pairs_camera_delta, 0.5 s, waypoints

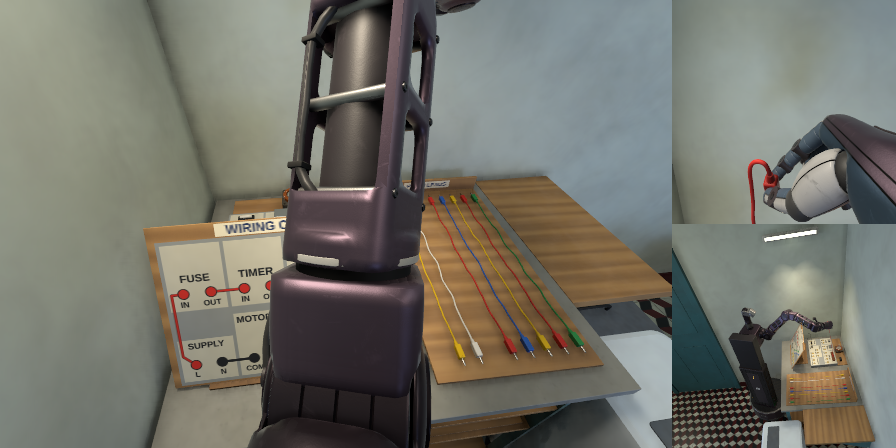R 25 -340 549, -71 41 58, -6 -85 52, 2, tips 12 28 104, 15 47 105, 6 38 53, -9 36 47, -18 35 43. Base. Head -80 42. Camera 604, 0 -74 -67

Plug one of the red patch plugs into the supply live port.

position x=-13 y=+35 z=-36 rotation rx=+1.9 ry=-4.1 rz=-8.5 grip=-2 thumb thumb_x=+4 thumb_y=+14 thumb_z=-5 index index_x=+1 index_y=-15 index_z=-6 ring ring_x=+0 ring_y=+0 ring_z=+0 little little_x=+0 little_y=+0 little_z=+0 | base forward=+0 left=+0 turn_left=+0.0
